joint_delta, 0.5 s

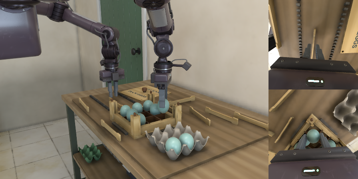R joints 89 23 -112 76 -68 5 11, 536 -127 103, 0 0 -100, -74 -68 0, 44. L joints 83 37 -110 88 -66 -5 47, 486 199 65, 0 0 -100, 100 -6 0, 16. Torso joints 847. Base. Camera -20 -838 416, 50 82 -28, 85 -52 -3

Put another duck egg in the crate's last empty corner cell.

R490497496493510494496492 L500500500500500500499500 B500500500
